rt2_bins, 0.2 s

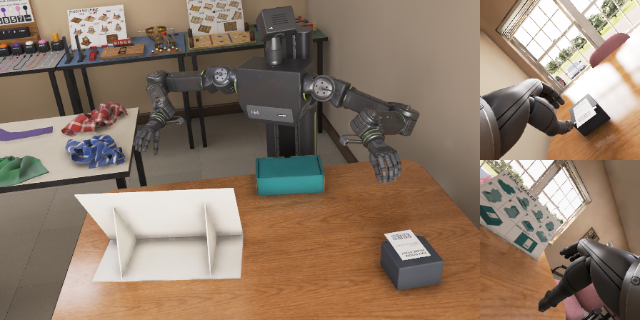R 529 -298 902, 57 8 -82, 81 11 58, 81, tips 12 -10 103, 18 88 105, 3 90 105, -11 91 102, -23 86 87. L 546 518 941, 44 30 -85, -70 -48 -53, 32, tips 13 -17 104, 18 -61 105, 3 -62 105, -11 -62 102, -23 -63 92. Base. Camera 1763 707 1666, -78 -41 -47, -42 90 -8

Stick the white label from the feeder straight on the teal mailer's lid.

0 128 128 128 128 128 128 0 128 128 128 128 128 128 128 128 128 128 128 128 128 128 128 131 131 121 133 120 129 155 128 128 128 128 128 128 128 128 128 128 128 128 128 128 128 128 128 128
